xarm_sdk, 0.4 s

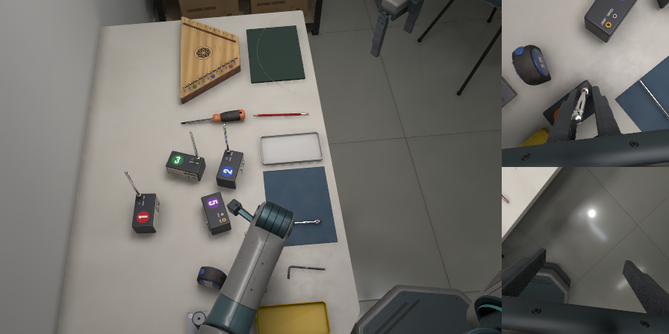R 721 -334 212, 0 0 -100, 0 -100 0, 128. L 541 344 71, 21 9 -97, 38 -92 0, 22. Camera 228 550 1126, 41 -30 -86, -64 -77 -4
right.set_servo_cartesian([720.8, -333.5, 212.4, 179.9, 0.1, 0.0])
right.set_gripper_position(850)
left.set_servo_cartesian([540.6, 344.1, 71.2, -180.0, -13.1, 22.4])
left.set_gripper_position(149)

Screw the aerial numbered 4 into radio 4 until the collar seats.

right.set_servo_cartesian([720.9, -333.5, 212.3, 179.9, 0.1, 0.0])
left.set_servo_cartesian([546.8, 339.5, 72.0, -180.1, -13.3, 83.2])
